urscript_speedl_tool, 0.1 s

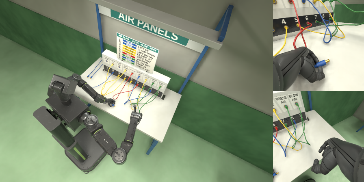R 107 1161 575, -43 78 45, 90 42 13, 14, tips 14 21 91, 14 58 91, 6 37 63, -8 34 56, -17 33 50. L -111 1412 794, 42 83 -36, -65 0 -76, 6, tips 14 -26 91, 15 -51 92, 5 -37 62, -8 -34 55, -18 -33 50. Base. Camera 2212, 8 81 58, 99 -10 0

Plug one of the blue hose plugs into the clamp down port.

speedl(in_tool([0.000, 0.000, 0.000, 0.00, 0.00, 0.00]), a=5) # right
rq_move(210) # right
set_thumb([0.000, 0.000, 0.000]) # right
set_index([0.000, 0.000, 0.000]) # right
set_middle([0.000, 0.000, 0.000]) # right
set_ring([0.000, 0.000, 0.000]) # right
set_little([0.000, 0.000, 0.000]) # right
speedl(in_tool([0.000, 0.000, 0.000, 0.00, 0.00, 0.00]), a=5) # left
rq_move(246) # left
set_thumb([0.000, -0.002, -0.018]) # left
set_index([0.001, 0.001, -0.018]) # left
set_middle([0.000, 0.000, 0.000]) # left
set_ring([0.000, 0.000, 0.000]) # left
set_little([0.000, 0.000, 0.000]) # left
set_base([0.000, 0.000, 0.00])
